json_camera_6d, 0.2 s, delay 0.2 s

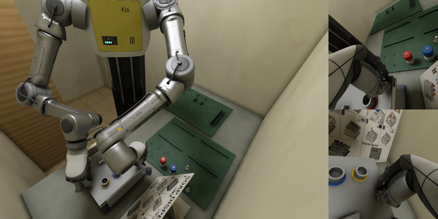R -297 275 595, -5 74 67, 8 67 -73, 12, tips 17 37 133, 26 61 134, 6 71 136, -12 47 60. L -101 229 662, -6 74 67, -23 64 -73, 16, tips 16 -36 134, 24 -68 136, 7 -68 135, -11 -46 60. Base. Camera 752, 6 -74 -67
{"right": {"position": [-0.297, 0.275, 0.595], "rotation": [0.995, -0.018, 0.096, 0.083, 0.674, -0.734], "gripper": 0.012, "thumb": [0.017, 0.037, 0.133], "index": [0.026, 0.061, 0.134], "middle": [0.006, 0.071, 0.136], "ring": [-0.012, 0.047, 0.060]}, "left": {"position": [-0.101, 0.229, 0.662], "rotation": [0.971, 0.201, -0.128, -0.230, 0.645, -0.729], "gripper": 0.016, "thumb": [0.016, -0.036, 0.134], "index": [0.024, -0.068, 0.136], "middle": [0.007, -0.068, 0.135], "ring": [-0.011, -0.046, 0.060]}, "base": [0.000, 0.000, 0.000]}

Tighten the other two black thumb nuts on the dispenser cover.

{"right": {"position": [-0.301, 0.275, 0.593], "rotation": [0.996, -0.005, 0.094, 0.073, 0.674, -0.735], "gripper": 0.000, "thumb": [0.019, 0.072, 0.116], "index": [0.023, 0.050, 0.129], "middle": [0.006, 0.045, 0.124], "ring": [-0.012, 0.047, 0.060]}, "left": {"position": [-0.100, 0.230, 0.662], "rotation": [0.970, 0.203, -0.137, -0.237, 0.642, -0.729], "gripper": 0.014, "thumb": [0.016, -0.035, 0.134], "index": [0.024, -0.068, 0.136], "middle": [0.007, -0.068, 0.135], "ring": [-0.011, -0.046, 0.060]}, "base": [0.000, 0.000, 0.000]}
